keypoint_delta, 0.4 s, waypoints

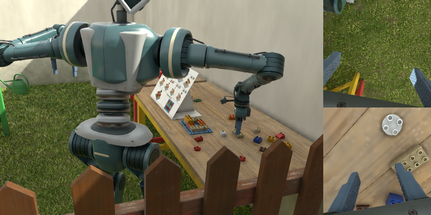R 379 588 1198, -1 100 1, 20 -1 98, 56. L -484 370 1367, 0 100 0, -93 0 35, 110. Base. Camera 653, 1 37 93, 100 -2 0

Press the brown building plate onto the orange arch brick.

R593521430489500504516501496 L500500500
